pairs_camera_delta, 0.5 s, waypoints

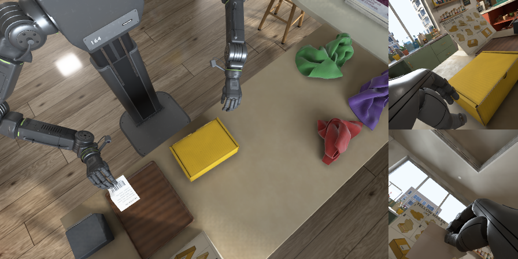R -273 179 772, 61 78 14, 20 2 -98, 0, tips 13 36 104, 18 44 106, 4 46 105, -11 41 101, -23 41 92. L 119 -98 914, -21 59 78, -17 -81 56, 24, tips 13 -21 105, 18 -57 106, 4 -58 105, -10 -58 103, -23 -60 92. Base. Camera 944, -6 -38 -92

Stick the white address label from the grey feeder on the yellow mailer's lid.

R: position x=+131 y=-71 z=+18 rotation rx=+0.0 ry=-0.4 rz=-1.1 thumb thumb_x=+2 thumb_y=+12 thumb_z=-5 index index_x=-1 index_y=-9 index_z=-4 middle middle_x=-1 middle_y=-3 middle_z=-2 ring ring_x=+1 ring_y=+1 ring_z=+0 little little_x=+0 little_y=+0 little_z=+0 | L: position x=-1 y=+0 z=+0 rotation rx=-0.2 ry=-0.2 rz=+0.3 grip=-1 thumb thumb_x=+0 thumb_y=+1 thumb_z=+0 index index_x=+0 index_y=+0 index_z=+0 middle middle_x=+0 middle_y=+0 middle_z=+0 ring ring_x=+0 ring_y=+0 ring_z=+0 little little_x=+0 little_y=+0 little_z=+0 | base forward=+0 left=+0 turn_left=+0.0
